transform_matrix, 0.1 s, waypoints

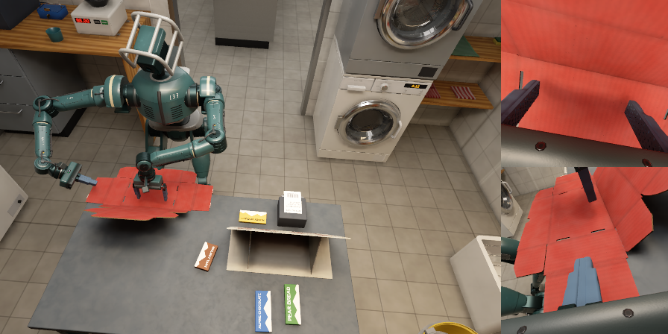R 409 -299 67, 10 88 -47, 99 -11 0, 0. L 474 -37 43, 14 -2 -99, -12 -99 0, 110. Base. Camera 1269 313 1194, -64 7 -76, 5 100 4
right matrix: 0.057 0.994 0.098 0.409 0.464 -0.113 0.878 -0.299 0.884 -0.004 -0.468 0.067; gripper: 0.000
left matrix: 0.983 -0.117 0.141 0.474 -0.115 -0.993 -0.019 -0.037 0.142 0.002 -0.990 0.043; gripper: 0.110
base: 0.000 0.000 0.000

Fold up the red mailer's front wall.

right matrix: 0.057 0.994 0.098 0.409 0.465 -0.114 0.878 -0.299 0.884 -0.004 -0.468 0.067
left matrix: 0.983 -0.115 0.143 0.474 -0.115 -0.993 -0.011 -0.037 0.143 -0.006 -0.990 0.043
base: -0.055 -0.004 -0.096
